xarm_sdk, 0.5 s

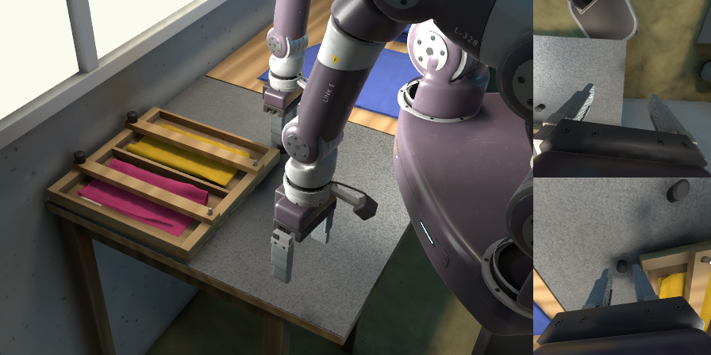R 269 -480 51, 0 0 -100, 59 81 0, 38. L 296 -29 143, 0 0 -100, 68 74 0, 94. Base. Camera 435 644 849, -9 -77 -63, -99 10 2
right.set_servo_cartesian([268.6, -480.3, 50.9, -179.8, 0.2, 143.7])
right.set_gripper_position(340)
left.set_servo_cartesian([296.5, -29.3, 142.9, -180.0, 0.3, 137.4])
left.set_gripper_position(850)
base.move(0.0, 0.0, 0.0)

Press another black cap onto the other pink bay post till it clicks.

right.set_servo_cartesian([268.8, -480.4, 24.7, -179.8, 0.2, 143.7])
left.set_servo_cartesian([296.6, -29.3, 142.8, -180.0, 0.3, 137.4])
